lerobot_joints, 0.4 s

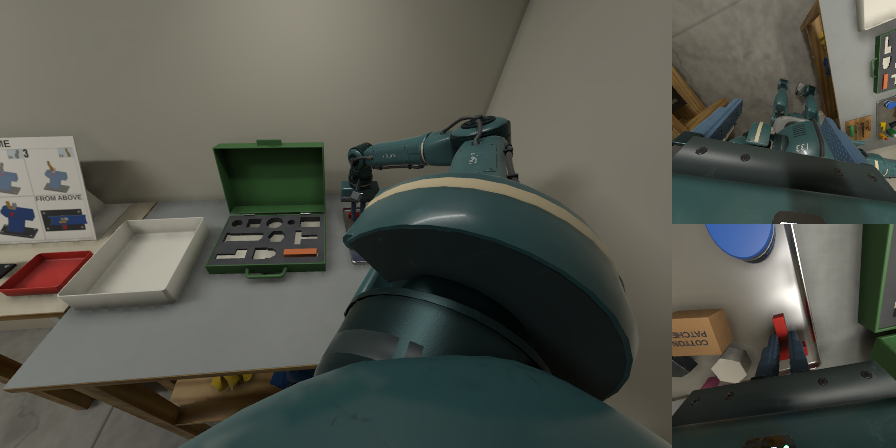R joints 88 92 -112 77 -84 67 43, 315 -640 26, 1 0 -100, 86 50 0, 14. L joints 166 29 -119 80 -29 115 -131, 309 169 563, 0 0 -100, 0 -100 0, 110. Torso joints 432. Base. Head -60 41. Camera 71 -73 519, 38 -66 -65, -87 -50 0
{"right_j1.pos": 88.0, "right_j2.pos": 92.5, "right_j3.pos": -111.9, "right_j4.pos": 76.7, "right_j5.pos": -84.1, "right_j6.pos": 66.5, "right_j7.pos": 42.8, "right_grip.pos": 12, "left_j1.pos": 165.7, "left_j2.pos": 28.5, "left_j3.pos": -118.6, "left_j4.pos": 80.4, "left_j5.pos": -28.9, "left_j6.pos": 115.2, "left_j7.pos": -131.1, "left_grip.pos": 100, "t1.pos": 432.3, "forward.pos": 0.0, "left.pos": 0.0, "turn_left.pos": 0.0, "pan.pos": -60.2, "tilt.pos": 40.7}

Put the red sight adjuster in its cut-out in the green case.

{"right_j1.pos": 88.4, "right_j2.pos": 92.9, "right_j3.pos": -111.2, "right_j4.pos": 77.1, "right_j5.pos": -84.6, "right_j6.pos": 67.6, "right_j7.pos": 42.9, "right_grip.pos": 7, "left_j1.pos": 165.7, "left_j2.pos": 28.6, "left_j3.pos": -118.6, "left_j4.pos": 80.4, "left_j5.pos": -28.9, "left_j6.pos": 115.2, "left_j7.pos": -131.1, "left_grip.pos": 100, "t1.pos": 432.3, "forward.pos": -0.1, "left.pos": 0.0, "turn_left.pos": 0.0, "pan.pos": -60.2, "tilt.pos": 40.7}
